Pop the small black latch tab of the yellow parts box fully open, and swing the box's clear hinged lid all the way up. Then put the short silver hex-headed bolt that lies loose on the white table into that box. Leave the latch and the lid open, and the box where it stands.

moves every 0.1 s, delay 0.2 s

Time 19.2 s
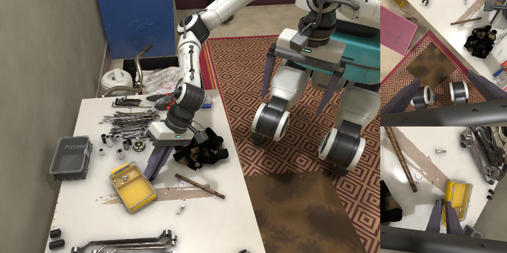C546 R470668363455584469432445452012e503606459 L563615381500600500415500552128e628556344

R500502501495500507500
R500501500495500507507
R500501500496500506500
R500500500496500506511
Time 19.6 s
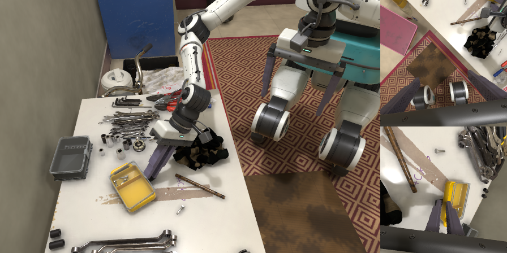C546 R470667363447576463438435456015e504608463 L563615381500600500415500552128e628556344

R499499499497500504500
R499500499498500503508
R498498499
R499498499499500501500
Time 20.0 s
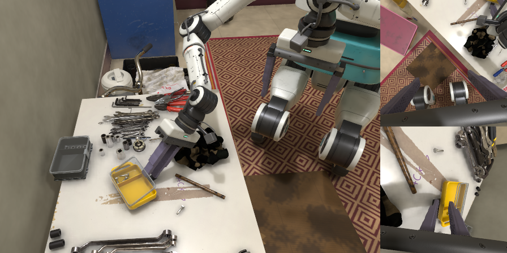C546 R470666362441569459443428460034e505610465 L563615381500600500415500552128e628556344

R498497499499500502500
R499498499499500502500
hold
hold
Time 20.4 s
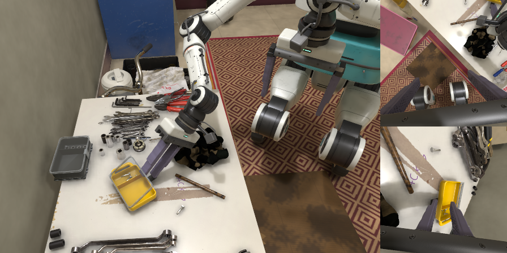C546 R469665362439567457445426461034e505610465 L563615381500600500415500552128e628556344

R497494498498499502500
R494487495498499503500
R492484494499500501500
R490483493501501499500
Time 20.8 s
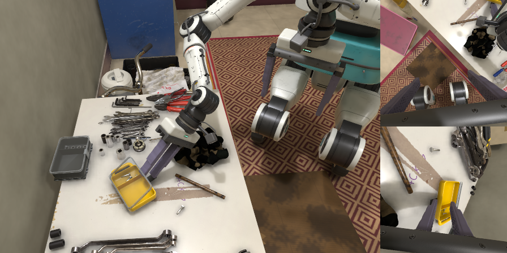C546 R468664362438565456447424462034e505609465 L563615381500600500415500552128e628556344

R488484492503500497500
R487486490504500495500
R484488489504500493500
R483490488505500492500
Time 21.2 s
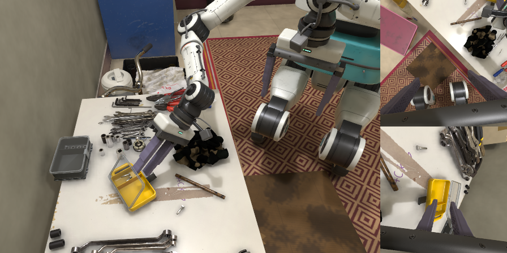C546 R464657358440568458445426460034e503606461 L563615381500600500415500552128e628556344

R483493488505500493500
R483497488505500493500
R485500489504500493500
R487502490504500494500
